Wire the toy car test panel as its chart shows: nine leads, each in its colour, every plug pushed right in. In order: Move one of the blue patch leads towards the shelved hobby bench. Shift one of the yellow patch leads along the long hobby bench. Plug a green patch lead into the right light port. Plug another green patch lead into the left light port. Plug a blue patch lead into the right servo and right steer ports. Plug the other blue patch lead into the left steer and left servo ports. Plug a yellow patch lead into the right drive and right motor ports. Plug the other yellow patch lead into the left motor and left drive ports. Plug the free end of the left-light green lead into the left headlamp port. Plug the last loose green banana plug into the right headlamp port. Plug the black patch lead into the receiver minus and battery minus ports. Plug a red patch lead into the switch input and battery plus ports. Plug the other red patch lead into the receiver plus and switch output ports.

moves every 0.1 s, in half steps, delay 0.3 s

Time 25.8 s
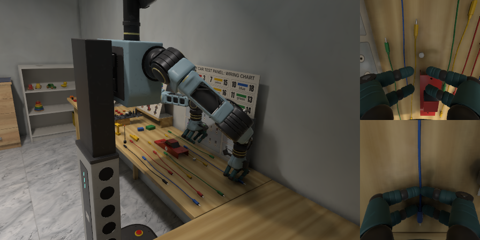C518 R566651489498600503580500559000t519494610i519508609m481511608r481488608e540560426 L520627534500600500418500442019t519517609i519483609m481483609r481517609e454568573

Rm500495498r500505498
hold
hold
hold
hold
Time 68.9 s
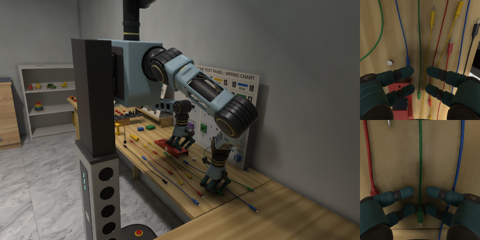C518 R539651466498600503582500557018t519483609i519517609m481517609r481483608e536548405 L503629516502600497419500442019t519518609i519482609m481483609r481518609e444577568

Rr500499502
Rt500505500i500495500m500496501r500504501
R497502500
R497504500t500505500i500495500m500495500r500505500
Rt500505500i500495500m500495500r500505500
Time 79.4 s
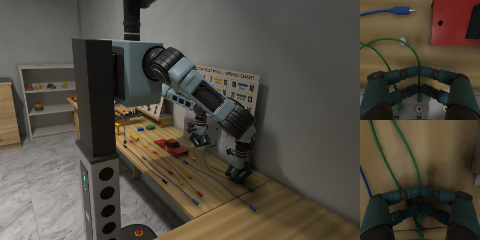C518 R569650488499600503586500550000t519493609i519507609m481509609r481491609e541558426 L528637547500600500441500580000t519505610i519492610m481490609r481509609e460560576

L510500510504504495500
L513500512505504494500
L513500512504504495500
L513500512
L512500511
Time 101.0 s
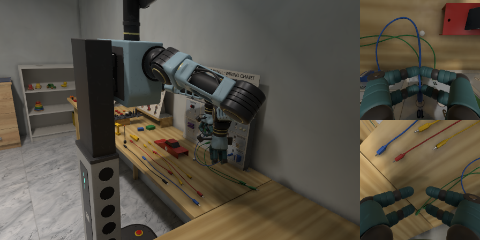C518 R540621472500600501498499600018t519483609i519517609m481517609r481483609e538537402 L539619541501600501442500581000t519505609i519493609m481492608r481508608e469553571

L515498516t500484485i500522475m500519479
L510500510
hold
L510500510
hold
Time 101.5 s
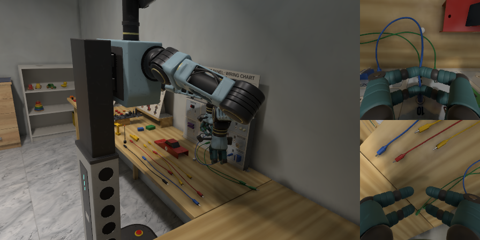C518 R540621472500600501498499600018t519483609i519517609m481517609r481483609e538537402 L540619542501600501442500581000t519504608i519494609m481493607r481507607e470553570

hold
R487506491499512502500 L507500508t500485485m500519480
R472512477499528502500 L504498505t500490490i500517483m500514486r500486486
R446522458499552502500 L500496503t500502497i500502494m500501497r500499496
R430528444499570504500 L497494500t500511501i500491500m500491502r500509502
R416532431499582509500 L494484498t500513501i500488500m500489502r500511502
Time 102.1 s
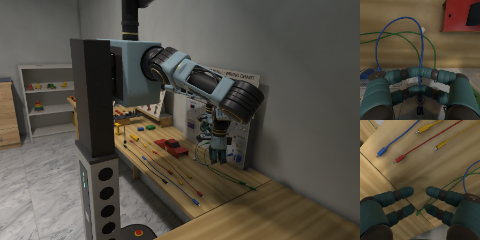C518 R539621471500600501501499600018t519483609i519517609m481517609r481483609e538537402 L540619542501600501442500581000t519504608i519494609m481493607r481507607e470553570

R410534424495588514500 L486474495t500513502i500487502m500488503r500511503
R410534424494588518500 L469460485500496500500t500505501i500494502m500494502r500507502
R413538426494586518500 L452452475500492500500i500498501r500502501
R430548439498570506500 L424460462500480500500e470506538
R450558456500550493500 L401474452499468502500t500499500i500501500m500501500r500499500
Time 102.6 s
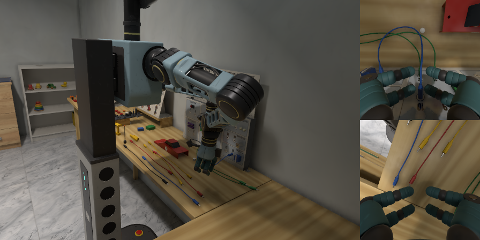C518 R523628458494600500554503584018t519483609i519517609m481517609r481483609e533531395 L539616541501600501441500581020t519519609i519482609m481483609r481518609e469552573

R472558474502528487500 L385488448499458502500
R484548488502514487500 L379494446498452503500
R492530497 L376502446498448503500
L375508451498444503500
L376518456498438503500
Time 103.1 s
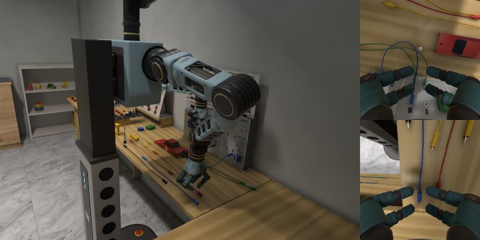C518 R514638449495600502579503561018t519483609i519517609m481517609r481483609e531531393 L523610533502600501428500569018t519518609i519483609m481483609r481518609e463555579

R499500502501500498500 L379528466496432502500
L383540474496424502500
L385548481496420502500
L387552484496418502500e410542504
L389554488497418500500
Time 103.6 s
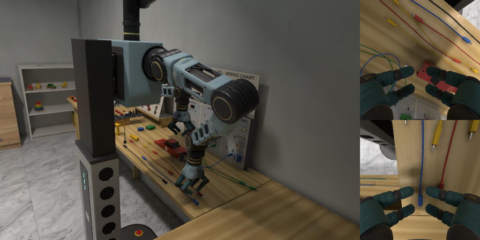C518 R513641449498600503580500560018t519483609i519517609m481517609r481483609e531534394 L497614524501600500404501529018t519517609i519483609m481483609r481518609e447566582

L390554491497418500500
L392554492497418500500
L396554493497422500500
L404556496497428500500
L424562499498444499500
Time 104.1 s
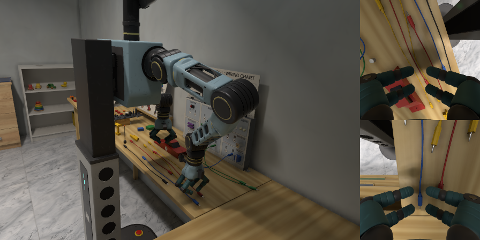C518 R513641449498600503580500560018t519483609i519517609m481517609r481483609e531534394 L478624521501600498402501478018t519517609i519483609m481483609r481518609e432572582

L446566500500460500500
L470560500500478500500
L486548499
L493530500
hold
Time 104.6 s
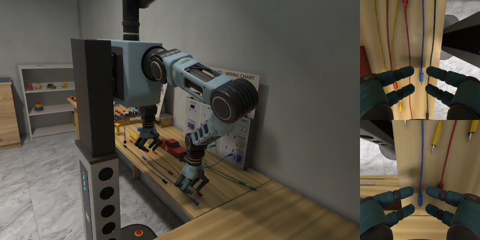C518 R513641449498600503580500560018t519483609i519517609m481517609r481483609e531534394 L462636521502600497420500440018t519517609i519483609m481483609r481518609e413575581

L497504500
hold
hold
hold
hold
R496516502500504500500 L500516500500504500500t500498499i500502499m500502499r500498499
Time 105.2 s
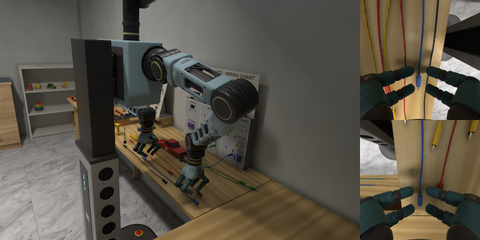C518 R513641449498600503580500560018t519483609i519517609m481517609r481483609e531534394 L460641520502600497422500438018t519517609i519483609m481483609r481518609e411576580

R494532505498506499500 L500534500500508500500t500496497i500506496m500506496r500493496e510500500
R494544505498508499500 L500544500500508500500t500498498i500503498m500503498r500497498
R494544505 L499544502500506500500t500496497i500507496m500507496r500493496
R498538503 L499538502t500501502i500498502m500498502r500502502
R496532502 L497532500
R497522500 L498522499
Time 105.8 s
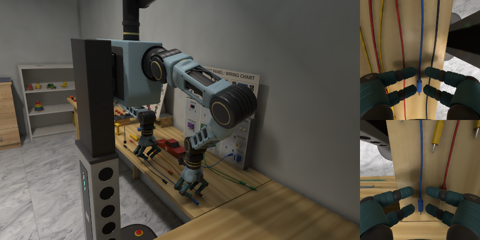C518 R513647450498600503582500557018t519483609i519517609m481517609r481483609e531540395 L461647520502600497419500441011t519514607i519487607m481487607r481513607e412576580

hold
hold
hold
hold
hold
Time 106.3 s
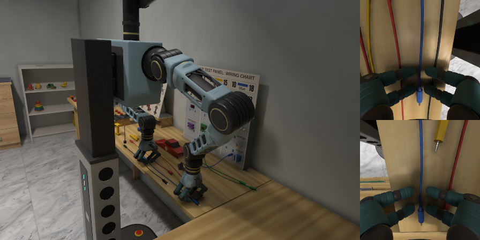C518 R512651450499600502582500557018t519483609i519517609m481517608r481483608e530543397 L461651520502600497419500441014t519515609i519485609m481485609r481515609e412577578

Rr500500501
Rm500500501 Lm500499501
Rr500499501
Lr500501501
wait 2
R500502500t500505500i500495500m500496501r500504501 L499502502t500495500i500505500m500504501r500496501
R501504498 Lr500495500
Rt500505500m500496500 Lt500495500i500505500m500505500
Rt500505500i500495500m500496500r500504500 Lt500495500i500505500m500505500r500495500
Rt500505500i500495500m500496501r500504501 Lt500495500i500505500m500500501r500500501
Rt500505500m500496501r500504501 L498502499t500495500i500505500m500499500r500501500
Rt500505500i500495500m500502501r500499501 Lt500499500i500501500m500501500r500499500
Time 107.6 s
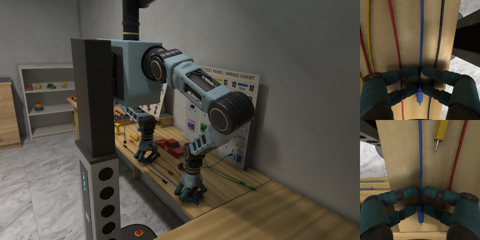C518 R513651450499600502582500557007t519488609i519512609m481513608r481487608e530543397 L461651521502600498419500441004t519510609i519490609m481489609r481510609e412577579

R498504499502500501500t500505500i500495500m500502501r500498501 Lt500498498i500503498m500504498r500496498
Rt500505500i500495500 Lt500497497i500505496m500507497r500493497
Rt500505500i500495500 Li500506495m500507496r500493496
Rt500501499i500498499m500499500r500501500
Rt500503497i500495496m500495498r500505498 Li500505496m500506497
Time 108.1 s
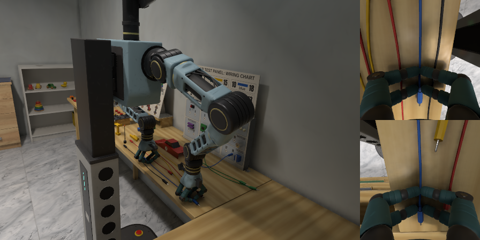C518 R513651450498600502582500557000t519494610i519508609m481512608r481488608e530543397 L461651521502600497419500441000t519507609i519492609m481490608r481509608e412577579

Rt500504495i500492494m500493496r500507496
Rt500505496m500494497
hold
Ri500493496r500505498
hold
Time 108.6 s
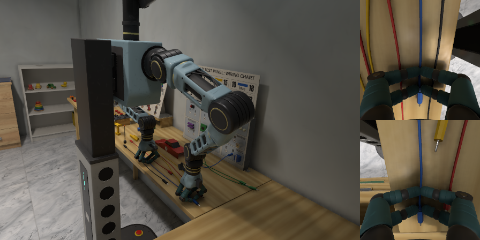C518 R513651450498600503582500557000t519494609i519507609m481510608r481490608e530543396 L461651521502600497419500441000t519506609i519493608m481491608r481508608e412577578

hold
R495484504499500502500t500504497i500494496m500496498r500504498 L504484495i500504497m500505497r500495497
R493464510498500506500t500503498i500495497m500497499r500503499 L507464490i500504498m500504498r500496498
R491440518495496511500m500498499r500502499 L514440488498504499500i500503498
R495424524491492518500t500502499i500497499m500499500r500501500 L518426489500508500500t500498499r500497498
R505408531491478523500 L530412497500520500500m500503498r500497498
R517396535491466526500 L540400507503530500500i500502498e551488518
R529388541494454525500i500496498m500498499r500502499 L551392515503542500500
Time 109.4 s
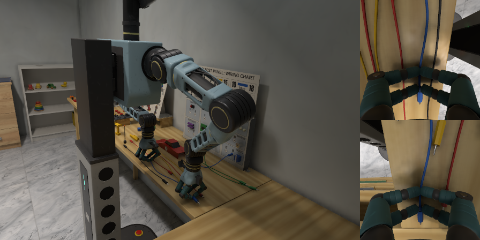C518 R512647451496600502582503557000t519494609i519507609m481511608r481490608e531541396 L462647519502600497419500442000t519506609i519493609m481491609r481509609e413577579

R536388546497448525500t500503498 L559392521502548501500
R541398552501444518500 L568402525502556501500r500497499
R544412555504440508500 L579414528503562502500t500499499
R548436560510438497500e526510529 L586436531503566500500
R550458561515438489500 L592456533503568500500i500503499
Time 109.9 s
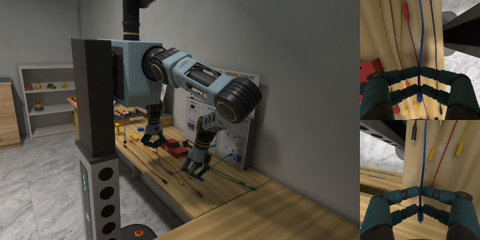C518 R516625459479598493563519575000t519494610i519507609m481511609r481490609e535534397 L471625521501600498407500463000t519506609i519493608m481491609r481509609e425573583

R551478562519440484500 L596474535502570501500
R551490562519440481500 L599486538502570501500
R552496561517442480500 L599490538501570498500
R552498561515442479500 L599492540501570498500
R553498559513442482500 L596494541501570498500m500503499
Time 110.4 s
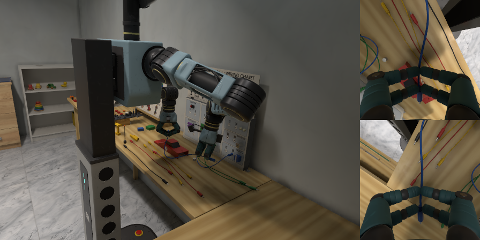C518 R527614471486599493526510596000t519494609i519507609m481511609r481490609e539536403 L490614528500600499400500509000t519507609i519493609m481491609r481509609e441566585

R552496558509442487500 L596494541501568498500
R549498555506448492500 L589496541500562497500
R542498551504454495500 L580500539500554497500m500503498
R533502544501460498500 L566508536500544497500
R523504537501466498500 L554514535501536498500
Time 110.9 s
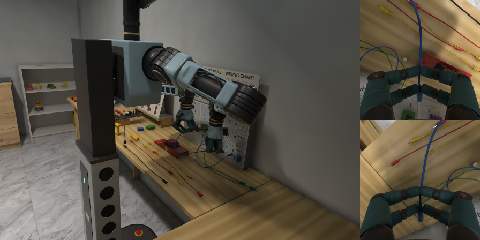C518 R537614482498600499490501600000t519494609i519507610m481511609r481490609e542540408 L508613535499600500414499550000t519507609i519493609m481491609r481509609e451560585

R519506531501472498500 L545520533501528498500
R516508529501474498500 L542522534501522498500
R511508525500478500500 L536522529500518497500
R509508521500482500500 L527518524500514497500
L515512516
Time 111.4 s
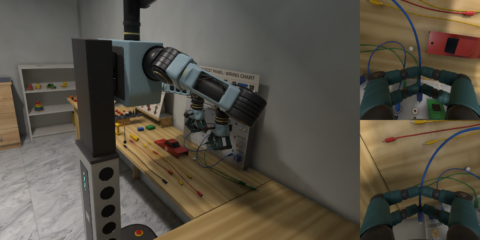C518 R544615491500600500463500593000t519494609i519507610m481511609r481490609e545544416 L522615542499600500433499575000t519507609i519493609m481491609r481509609e458556583

hold
L500500503501502498500
hold
hold
hold
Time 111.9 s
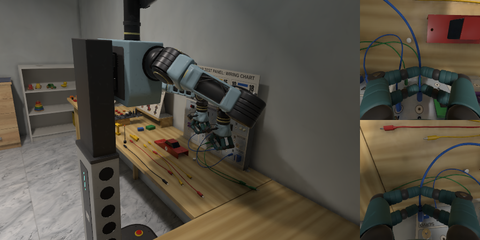C518 R546616494499600500453500588000t519494609i519507610m481511609r481490609e546546419 L528619547500600500441500580000t519507609i519493609m481491609r481509609e460555581

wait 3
L504500505504500495500
L510502510507502490500
L513502512508502489500
L513500512
L513500512504500495500
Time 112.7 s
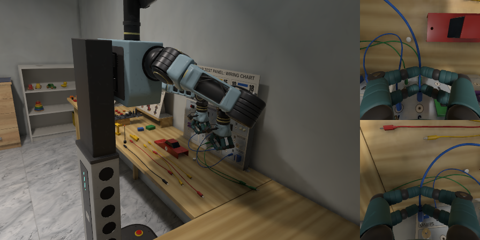C518 R546616494499600500453499588000t519494609i519507610m481511609r481490609e546546419 L529619548502600502441500581000t519507609i519493609m481491609r481509609e460555582

L513500509
hold
L502498504
hold
hold
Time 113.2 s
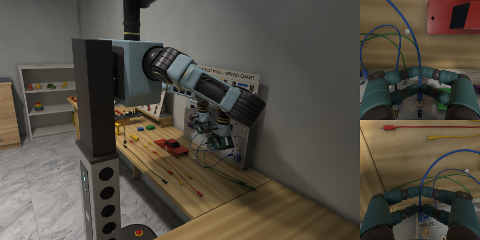C518 R546616494499600500453499588000t519494609i519507610m481511609r481490609e546546419 L532619549505600504441500581000t519507609i519493609m481491609r481509609e461554581

hold
L502498504t500497498i500504497m500505496r500495496
L505496506t500492493i500512490m500513489r500487489
L510496510t500487487i500519481m500520480r500480480
L515498513t500485485i500521476m500522476r500478476
L518500516
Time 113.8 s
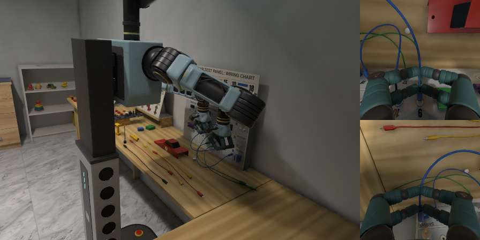C518 R546616494499600500453499588000t519494609i519507610m481511609r481490609e546546419 L532619550506600504441500581000t519507609i519493609m481491609r481509609e461554581

L518500516i500520478
hold
L515500516
hold
hold
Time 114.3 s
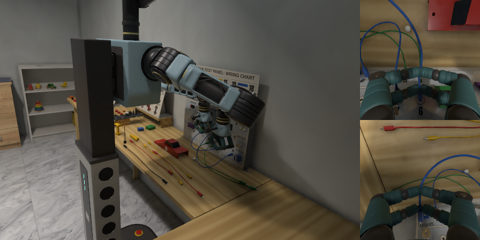C518 R546616494500600500453499588000t519494609i519507610m481511609r481490609e546546419 L533619550505600504441500581000t519506607i519495607m481493608r481507608e462554580

hold
hold
hold
R495512516498496499500 L505498506t500488488i500518481m500519480r500480480
R490524535498494499500 L500498503t500496495i500508491m500510490r500490490
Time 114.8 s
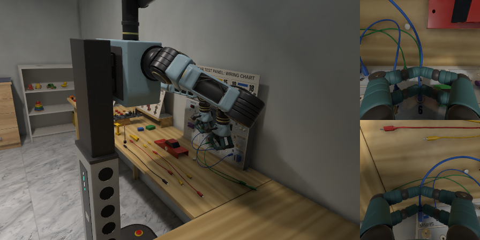C518 R546616494500600500453499588000t519494609i519507610m481511609r481490609e546546420 L534619551506600505441500581000t519506607i519495607m481493608r481507608e462554580

R479544559500490500500 L499494502t500507500i500494500m500496499r500504499e500492507
R472556579500486500500e504544580 L496488499t500511502i500488502m500490501r500510501
R466562587500484500500e501546590 L489476495t500512502i500486502m500489501r500511501
R469560586501484498500 L477466488t500508502i500490502m500490502r500510502
R480554575501486498500 L452458475499492502500t500503501i500496501m500496501r500504501
R494548562501490498500 L427456461498482503500m500500501r500500501
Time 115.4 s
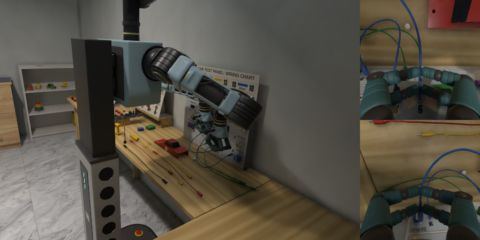C518 R544622502499600500449500586000t519494609i519507610m481511609r481490609e546551427 L534619551506600505441500581003t519511607i519491607m481490607r481511608e462553581

R512540551 L401466450496468505500t500499500i500501500m500501500r500498500
R526534542 L384480445494458505500
R531528532 L373490447494452505500m500501500
R528520526 L369494456492450507500
R517512515 L368496478494448505500
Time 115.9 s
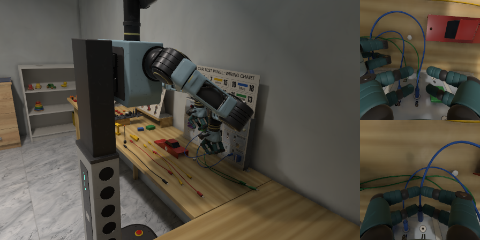C518 R541633517500600499441500581000t519494609i519507609m481511609r481490609e545558443 L525611546505600504435500576019t519518609i519482609m481482609r481518610e458553585

L372496503495450506500e413512538
R502500501 L388498527496454505500
L408500541498462503500
L434502543498472503500
L456502537499482502500
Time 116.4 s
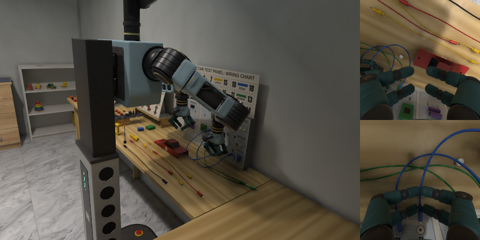C518 R546637522500600500441500581000t519494609i519507609m481511609r481490609e544559449 L500610539502600501414501550018t519517609i519483609m481483609r481517609e443559591

L473502523500490503500
hold
hold
hold
hold
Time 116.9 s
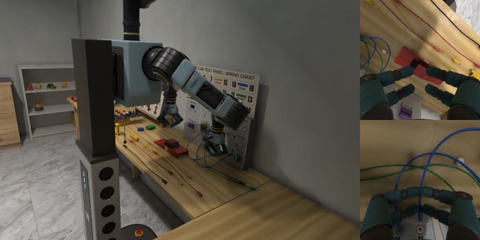C518 R546637522500600500441500581000t519494609i519507609m481511609r481490609e544559449 L486610546501600500406501533018t519517609i519483609m481483609r481517609e429557597

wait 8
R506500505504500495500
R513500509505500494500
R516500512506502492500
R516500512505502494500
R515500511
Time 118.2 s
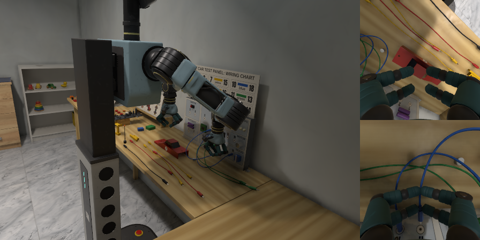C518 R547638522501600501441500581000t519494609i519507610m481511609r481490609e544559449 L486610547500600500405500532018t519517609i519483609m481483609r481517609e428557597

R511500508
R508498506
hold
hold
hold
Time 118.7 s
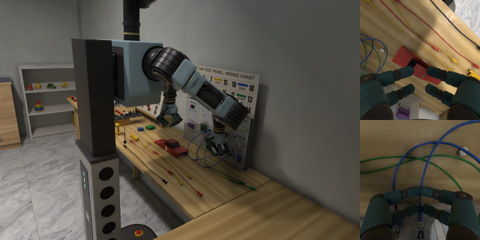C518 R550638524504600503442500581000t519494609i519507610m481511609r481490609e544559450 L486610547500600500405500532018t519517609i519483609m481483609r481517609e428557597

L501500498
hold
hold
hold
hold
hold
